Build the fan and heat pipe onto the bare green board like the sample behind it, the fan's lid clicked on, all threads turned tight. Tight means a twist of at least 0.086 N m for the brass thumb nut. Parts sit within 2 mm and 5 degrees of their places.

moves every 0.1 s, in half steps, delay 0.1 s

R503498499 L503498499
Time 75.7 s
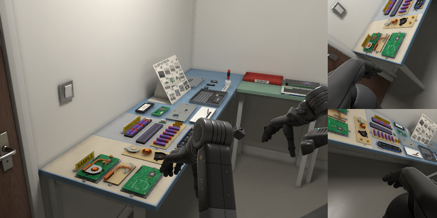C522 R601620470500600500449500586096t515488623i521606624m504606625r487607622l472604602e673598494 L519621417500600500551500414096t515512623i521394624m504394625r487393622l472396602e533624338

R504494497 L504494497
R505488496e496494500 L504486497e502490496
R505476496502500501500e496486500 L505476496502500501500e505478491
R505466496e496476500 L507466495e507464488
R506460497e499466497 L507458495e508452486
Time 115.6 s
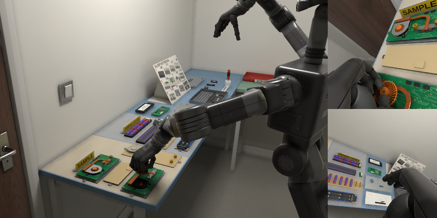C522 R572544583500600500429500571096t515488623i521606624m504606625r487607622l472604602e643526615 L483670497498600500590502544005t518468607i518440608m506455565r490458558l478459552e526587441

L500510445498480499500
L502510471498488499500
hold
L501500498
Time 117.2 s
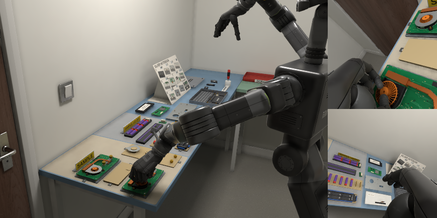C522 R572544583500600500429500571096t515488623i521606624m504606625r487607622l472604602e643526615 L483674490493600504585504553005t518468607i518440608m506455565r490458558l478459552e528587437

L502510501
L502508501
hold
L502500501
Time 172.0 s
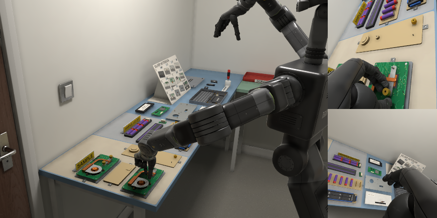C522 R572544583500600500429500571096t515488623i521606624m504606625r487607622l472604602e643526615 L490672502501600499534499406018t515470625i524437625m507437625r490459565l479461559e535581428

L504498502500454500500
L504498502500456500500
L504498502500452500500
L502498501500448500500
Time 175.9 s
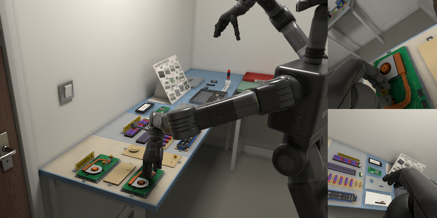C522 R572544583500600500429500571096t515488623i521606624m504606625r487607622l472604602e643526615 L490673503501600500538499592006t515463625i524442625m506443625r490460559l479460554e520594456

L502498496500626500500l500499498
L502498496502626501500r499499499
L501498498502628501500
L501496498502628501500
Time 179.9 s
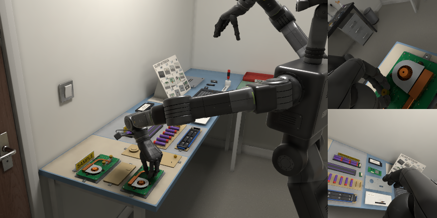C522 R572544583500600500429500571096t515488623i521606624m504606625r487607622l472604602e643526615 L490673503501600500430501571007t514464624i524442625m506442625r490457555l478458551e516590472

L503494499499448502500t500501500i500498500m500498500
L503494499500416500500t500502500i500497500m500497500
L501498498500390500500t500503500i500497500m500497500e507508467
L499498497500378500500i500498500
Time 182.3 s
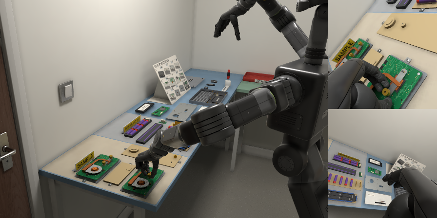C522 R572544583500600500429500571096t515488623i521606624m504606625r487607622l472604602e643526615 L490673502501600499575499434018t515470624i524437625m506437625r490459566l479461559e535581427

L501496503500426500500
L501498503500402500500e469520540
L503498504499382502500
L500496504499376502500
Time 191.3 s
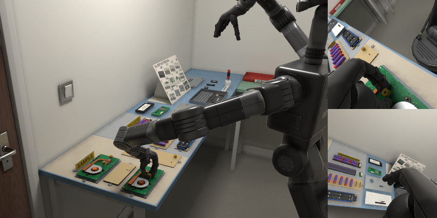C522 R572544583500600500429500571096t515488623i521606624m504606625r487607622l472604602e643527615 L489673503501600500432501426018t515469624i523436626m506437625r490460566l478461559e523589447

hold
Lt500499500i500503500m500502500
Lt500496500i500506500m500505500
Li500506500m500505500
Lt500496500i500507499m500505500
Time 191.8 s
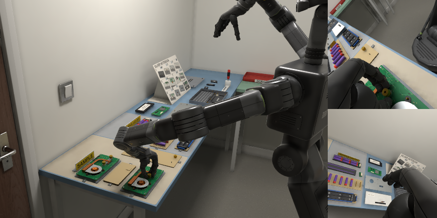C522 R572544583500600500429500571096t515488623i521606624m504606625r487607622l472604602e643527615 L489673503501600500433501426013t515467624i524440626m506440625r490460566l478461559e523589447

Lt500496500i500502499m500505500
Lt500501500m500505500
Lm500505500
Lt501496499i499503499m500501499
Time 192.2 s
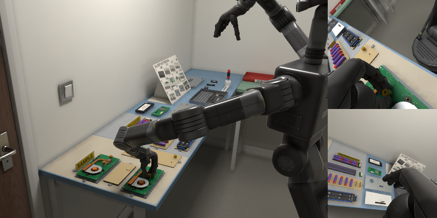C522 R572544583500600500429500571096t515488623i521606624m504606625r487607622l472604602e643527615 L489673503501600500432501426009t515467625i524441626m506445626r490460566l478461559e523589447

Lt501488497i499507498m499504497r500500498l501500499
Lt501486496i499508498m499505497r500500497l501500497
Lt501487496i499508497m500506497
L504496502500514500500t502487496i498509497r500500497
L504496502500530500500r500500497l500500498e489500528
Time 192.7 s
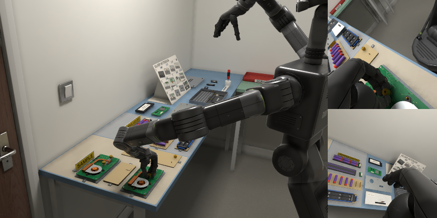C522 R572544583500600500429500571096t515488623i521606624m504606625r487607622l472604602e643527615 L489673503501600500432501426005t514464624i525442626m506447625r490460563l479461557e523590447

L504496500500550500500l500500498
L504496500500564500500m499503498r500500497l500499498
L505496498500566500500
L505496498500556500500i498510496m499502499r500499497l500499498
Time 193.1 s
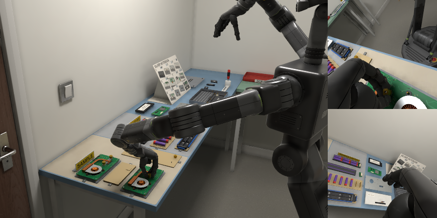C522 R571544583500600500429500571096t515488623i521606624m504606625r487607622l472604602e643526615 L489673503501600500412501453004t515464624i524441626m506449624r490460560l479460554e520591456

L505496496499548502500m500500501l500499498
L505496496499546502500r500499498
L505496496500546500500t501485494i498510496m501500500r499499498l500499498
L504496493500544500500t500483494i497512496e494496528
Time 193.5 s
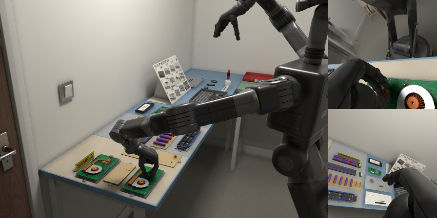C522 R571544583500600500429500571096t515488623i521606624m504606625r487607622l472604602e643526615 L489673503500600500401500483002t516463624i524442625m506450624r490459557l478459552e518592462

L504496493498544499500t499481492i497513495m500501499r499499499
L503496490497546501500t498482493r500498499
L503496490498546499500
L504496489500546500500t497483493i497515494m501499500
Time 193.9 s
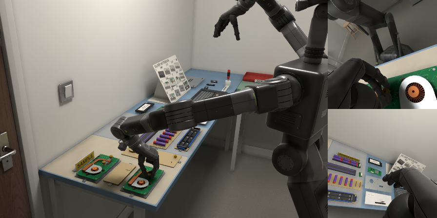C522 R571544583500600500429500571096t515488623i521606624m504606625r487607622l472604602e643526615 L489673503501600500401501513001t518462624i524441626m505451623r490457556l478458551e517592467

L502496488500546500500
L501496487499546502500
L499496486497546501500t496482493m500498501
L497496485497544501500
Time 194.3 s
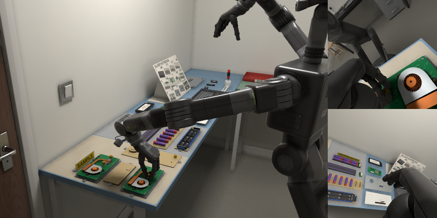C522 R572544583500600500429500571096t515488623i521606624m504606625r487607622l472604602e643526615 L489673504501600501409501541001t518462624i525441626m506451623r490457556l478458551e517592470

L497496485499544502500t495483493m501496502e495490509
L496498486499544502500t499483493i496516494m501497502e497490505
L496498486499532502500e498490504
hold
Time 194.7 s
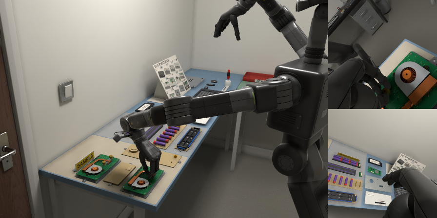C522 R572544584500600500429500571096t515488623i521606624m504606625r487607622l472604602e643526615 L489673504501600501424501565000t513461623i525441626m505452622r490457556l478458551e516590472

hold
L495500484t502483494i496517493m501495503
hold
Lt501490497i497511497m501497502
L497500485t500498499i499501500m500499500
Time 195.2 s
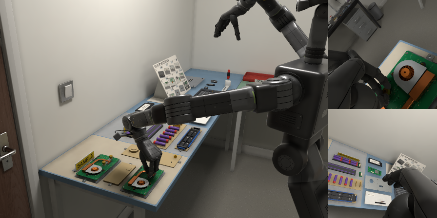C522 R572544584500600500429500571096t515488623i521606624m504606625r487607622l472604602e643526615 L490673504502600501427501568000t513461624i526442626m505452623r490457556l478458551e516590472

Lt500501500i499499500
L500500488t500501500i500498500m500498500
L502498492t500501499i500498499m500496500
L505498496499496502500t500502499i500497500m500495501
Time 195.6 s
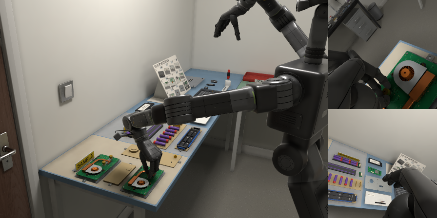C522 R572544583500600500429500571096t515488623i521606624m504606625r487607622l472604602e643526615 L490673504501600501427501568002t513464624i525439626m505454621r490457556l478458551e516590472

L505494498t500507500i499493500m500484503r500502502l500501502
L505486498499496502500t501511500i499494500m501479504r500501504l500501503
L504478500499490502500t502509501m502475505r500502507l501502506
L508474507500474500500t502504500m501486502l500501504
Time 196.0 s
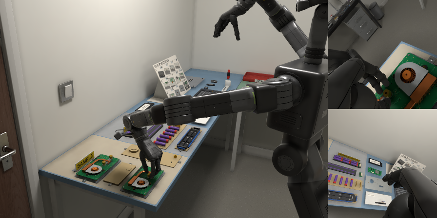C522 R571544583500600500429500571096t515488623i521606624m504606625r487607622l472604602e643526615 L490671503501600500425501566024t514473624i524433626m506434624r490458560l478460554e516589471

L512474516500452500500t501500501m501498501r500500504l500500503
L521476528500432500500m500504500r500500502l500500502
L528482540500418500500r500500502
L535488549500412500500e505498475
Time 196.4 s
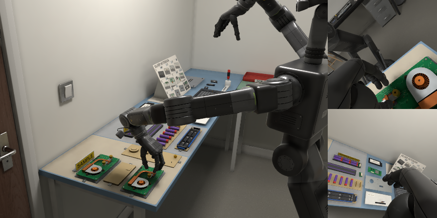C522 R572544583500600500429500571096t515488623i521606624m504606625r487607622l472604602e643526615 L493667508501600500406501533026t515473625i524433626m507432625r490459564l478460558e517589468

L540494556500408500500r500500502l501500501e507496467
L542496560500408500500r500501501e509494459
L542496560500408500500r500501501e510498453
L542496560502410501500l500501501e514498446
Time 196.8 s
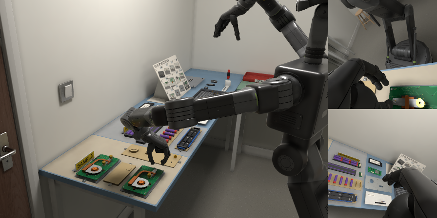C522 R572544583500600500429500571096t515488623i521606624m504606625r487607622l472604602e643526615 L500667519501600500403501474025t515473625i524433626m506433625r490460566l479460559e518588462

L542496560502408501500e514494446
L544496561502408501500e515490449
L541498562502408501500e515486451
L544498561502408501500e513484459
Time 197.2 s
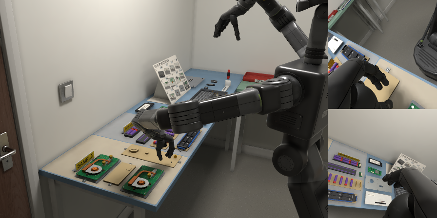C522 R572544583500600500429500571096t515488623i521606624m504606625r487607622l472604602e643526615 L507666530500600500434500425025t515473625i524433626m506433625r490460566l478461559e520587452

L540498556502414501500e508482473
L535496549502428501500e503484490
L528498540502440501500e499486502
L526498535500446500500
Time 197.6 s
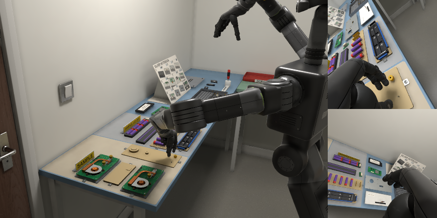C522 R572544583500600500429500571096t515488623i521606624m504606625r487607622l472604602e643526615 L513666539500600500478500402025t515473625i524433626m506433625r490460566l478461559e521584450

L526506532500450500500
L526510532500452500500e495510513
L522516530502454501500e498530512
L517516523500462500500
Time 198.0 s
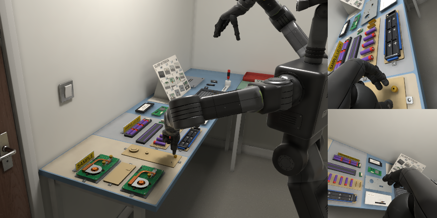C522 R572544583500600500429500571096t515488623i521606624m504606625r487607622l472604602e643526615 L517669545500600500509500400025t515473625i524433626m506433625r490460566l478461559e520585452

L512512516502474501500
L505506507502486501500
L503502504
hold
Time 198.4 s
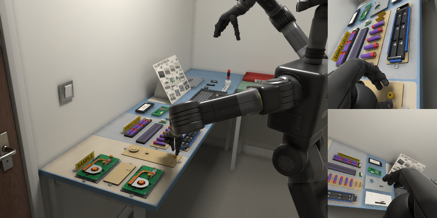C522 R572544583500600500429500571096t515488623i521606624m504606625r487607622l472604602e643526615 L518671547500600501521500402025t515473625i524433626m506433625r490460566l478461559e520588453

hold
L503498499
L503504499
L503514499498500499500
L503522499
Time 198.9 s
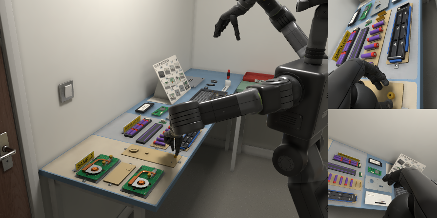C522 R572544583500600500429500571096t515488623i521606624m504606625r487607622l472604602e643526615 L518672548500600500521500402025t515473625i524433626m506433625r490460566l478461559e520589454

L503526499
L502522501
L502516501
L502508501
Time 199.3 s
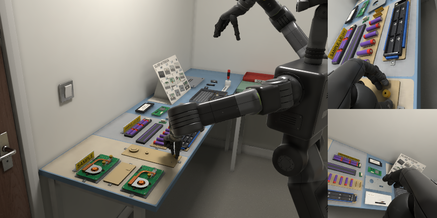C522 R572544583500600500429500571096t515488623i521606624m504606625r487607622l472604602e643526615 L518676548501600500521500402025t515473625i524433626m506433625r490460566l478461559e520591455

hold
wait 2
L503498499t500494499i499507499m500505500
hold
Lt500494500i500506500m500505500
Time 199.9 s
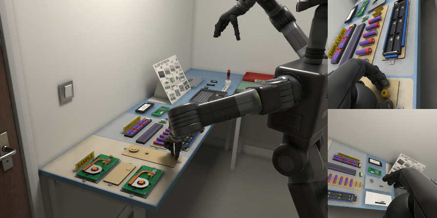C522 R572544583500600500429500571096t515488623i521606624m504606625r487607622l472604602e643526615 L518677548501600500521500402020t515471624i524436625m506435625r490460566l478461559e520591456

Li500504500m500505500
Lt500497500i500504500m500505500
Lt500496500i500505500m500505500
Lt500495500i500505500m500505500
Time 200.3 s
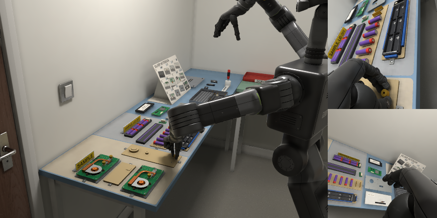C522 R572544583500600500429500571096t515488623i521606624m504606625r487607622l472604602e643526615 L518677547501600500521500402010t515467625i524442625m506441625r490460566l478461559e520591455

Lt500498500i500501500m500501500
Lt500494498i499501499m500502499r500500499l500500499
Lt501491496i499502498m499503497r500500497l501500497
L502494501
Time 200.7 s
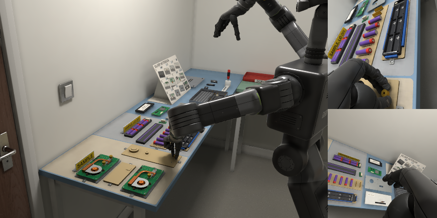C522 R572544583500600500429500571096t515488623i521606624m504606625r487607622l472604602e643526615 L518677547501600500521500402008t515465625i524443626m507442626r490460565l478461559e520591455

L502484501t500491498i499506499m500506498r500500497l501499497
L501474498500494500500i499506499r500500497l501499497
L500470496500482500500t500492498
L498466492500460500500r500500497l500500498
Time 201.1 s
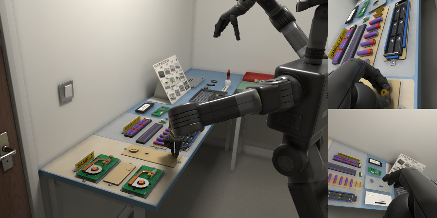C522 R572544583500600500429500571096t515488623i521606624m504606625r487607622l472604602e643526615 L518674547501600500523500403006t515465625i524444626m507443625r490460561l479460555e520590454

L493464487500436500500r500500497l500500498
L487464479500416500500
L480472471500406500500e502510501
L474482465500402500500r500499498l500499499e498510512
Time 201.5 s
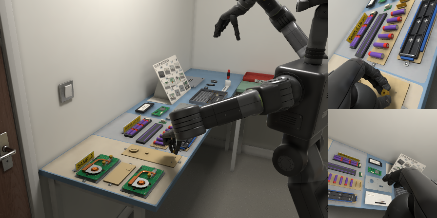C522 R572544583500600500429500571096t515488623i521606624m504606625r487607622l472604602e643526615 L516668544501600500561499421006t515465624i524444626m507443625r490460559l479460553e522592451

L471490461499402502500e495514522
L469496458500400500500e494518527
L469498456500400500500r499499499l500499499
L469500453498400499500
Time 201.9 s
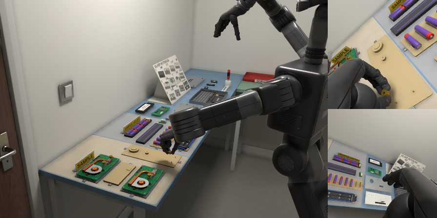C522 R572544583500600500429500571096t515488623i521606624m504606625r487607622l472604602e643526615 L510667537501600501596499472006t515465624i524444626m507443625r491459557l479459552e521595455

L470500454498402499500
L470500454498400499500r500498499
L469500456498400499500e494514536
L469500456498400499500e495512534
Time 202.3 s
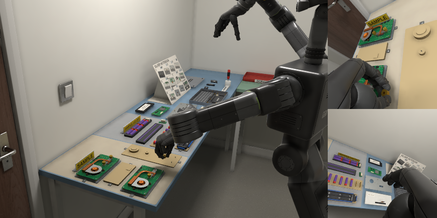C522 R572544583500600500429500571096t515488623i521606624m504606625r487607622l472604602e643526615 L504667528500600502593499536006t515465624i524444626m507443625r490458556l478458551e520599461

L469500456498402499500e497512530
L472504460498406499500e500516521
L476508461498412499500e500516521
L481510469500428500500
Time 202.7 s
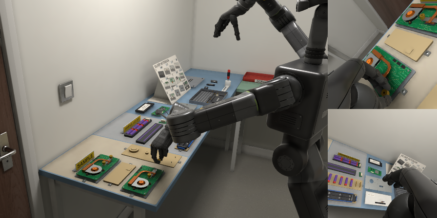C522 R572544583500600500429500571096t515488623i521606624m504606625r487607622l472604602e643526615 L498668520500600501555499584006t515465624i524444626m507443625r490457556l478458551e520601466

L487508479500450500500
L494506490500472500500
L500502496
hold
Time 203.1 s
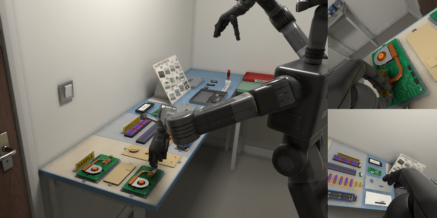C522 R572544583500600500429500571096t515488623i521606624m504606625r487607622l472604602e643526615 L495670516500600501527499596006t515465624i524444626m507443625r490457556l478458551e520603468

hold
hold
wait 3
L502500501
L500504500
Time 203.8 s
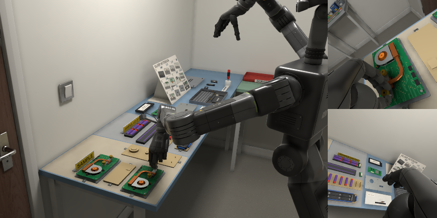C522 R572544583500600500429500571096t515488623i521606624m504606625r487607622l472604602e643527615 L495670516500600501526499596006t515465624i524444626m507443625r490457556l478458551e520603467

L503510499
L503510499
L504510500
L502506501
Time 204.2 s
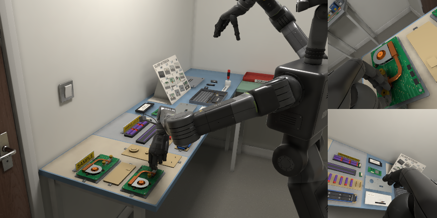C522 R572544583500600500429500571096t515488623i521606624m504606625r487607622l472604602e643527615 L495672516500600501526499596006t515465624i524444626m507443625r490457556l478458551e520604468

L502504501
hold
hold
L502498501500516500500t500488496i499506498m499506497
L502498501500536500500t500487496m499507497
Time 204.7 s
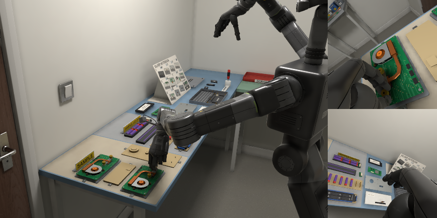C522 R572544583500600500429500571096t515488623i521606624m504606625r487607622l472604602e643527615 L495673516500600501527499596006t515465624i524444626m507443625r490457556l478458551e520604468

L503498499501570503500
L503498499501598503500e504468443
L503498499501614503500
L503498499499618502500
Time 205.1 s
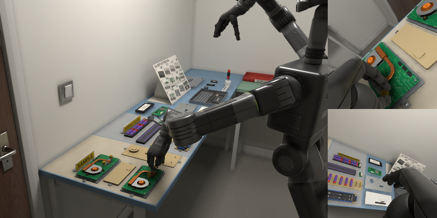C522 R572544583500600500429500571096t515488623i521606624m504606625r487607622l472604602e643526615 L495673516500600501568499573005t515464624i524445625m506444625r490457556l478458551e521599458

L503498499499620502500
L503498499499620502500
L503498499500618500500
L503498499500618500500
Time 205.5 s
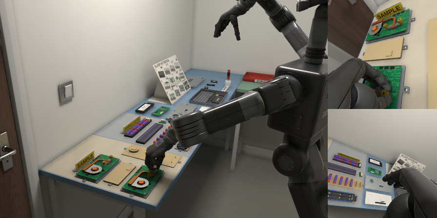C522 R572544583500600500429500571096t515488623i521606624m504606625r487607622l472604602e643526615 L496673516500600501600500504005t515465624i524445625m506444625r490457556l478458551e526592442

L503498499502612501500
L503498499502604501500
L503498499502588501500
L503498499500568500500
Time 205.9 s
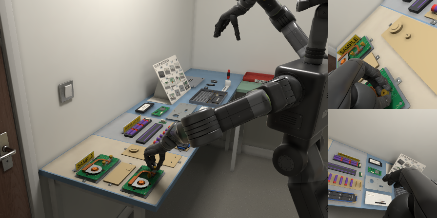C522 R572544583500600500429500571096t515488623i521606624m504606625r487607622l472604602e643526615 L496673516500600500578500437005t515464624i524444626m506443625r490457556l478458551e531585433

L502498501500554500500
L502498501500548500500
L500498500500548500500
L501498498500548500500
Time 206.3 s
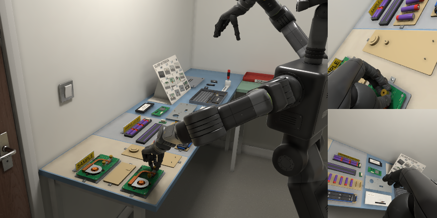C522 R572544583500600500429500571096t515488623i521606624m504606625r487607622l472604602e643526615 L496673516500600500551500414005t515464624i524444626m506443625r490457556l478458551e531584432

L500498500500548500500
L502498501500548500500t499488496i498507497
L502498501502548501500
L502498501502550501500
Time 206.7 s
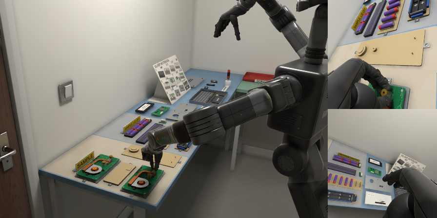C522 R572544583500600500429500571096t515488623i521606624m504606625r487607622l472604602e643526615 L496673515500600500522500403005t515464624i524444625m506444625r490457556l478458551e530585434

L502498501499560502500
L502498501499580502500
L502498501500598500500
L502498501502610501500e466532570
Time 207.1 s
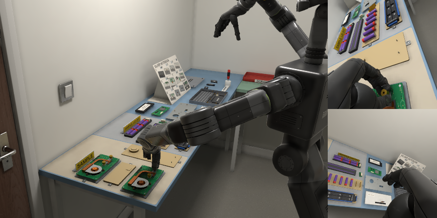C522 R572544583500600500429500571096t515488623i521606624m504606625r487607622l472604602e643526615 L495673515500600500480500402005t515464624i524444625m506444625r490457556l478458551e527589439

L502498501502616501500
L502498501501620503500
L502498501499620502500
L502498501499622502500e473516604
